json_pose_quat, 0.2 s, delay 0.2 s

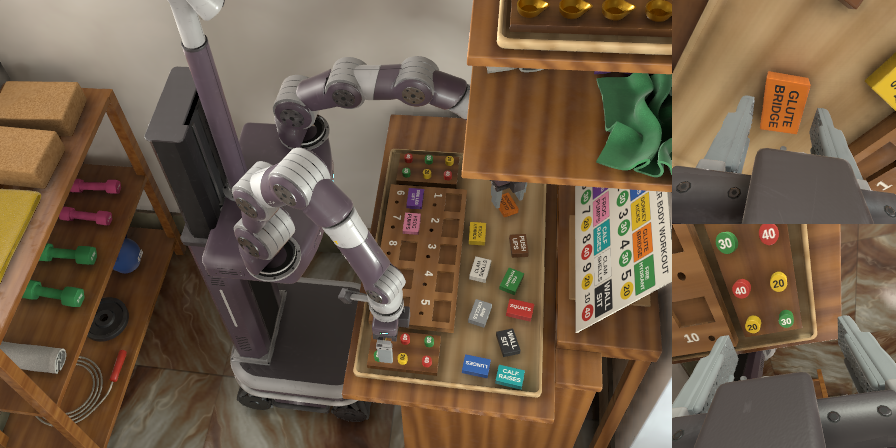R 343 -329 922, -1 1 -100, 0 -100 -1, 94. L 581 140 830, -1 -1 -100, -88 -48 1, 54. Base. Camera 514 -1093 2443, -18 56 -81, 98 17 -10
{"right": {"position": [0.343, -0.329, 0.922], "rotation": [0.003, -1.000, 0.000, 0.003], "gripper": 0.094}, "left": {"position": [0.581, 0.140, 0.830], "rotation": [0.005, 0.861, -0.509, -0.004], "gripper": 0.054}, "base": [0.000, 0.000, 0.000]}

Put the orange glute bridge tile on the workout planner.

{"left": {"position": [0.581, 0.142, 0.809]}}
